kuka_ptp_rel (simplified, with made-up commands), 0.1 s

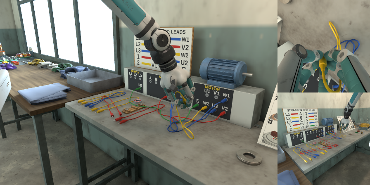R joints 8 40 94 -7 20 -93, 740 -104 134, 43 -10 -89, 1 99 -11, 5, tips 0 -15 144, 12 -2 146, 6 7 141, -5 6 142, -10 -3 146. Torso joints 701. Camera 290 -667 403, 40 86 -31, 91 -42 -1

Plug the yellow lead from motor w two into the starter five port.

PTP_REL {A1 -1.46, A2 0.10, A3 1.93, A4 -1.82, A5 -5.65, A6 -4.76}
GRIP(5.2)
